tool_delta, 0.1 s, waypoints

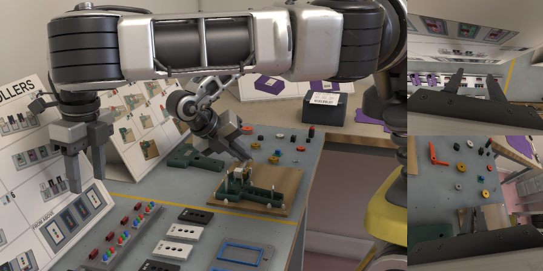R 93 462 1067, 66 68 30, 75 -62 -25, 7. L -212 395 802, 0 100 0, 49 0 87, 52. Base. Camera 495, 0 36 93, 100 1 0

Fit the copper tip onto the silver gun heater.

R496499497500499501494 L500500500 B499500500
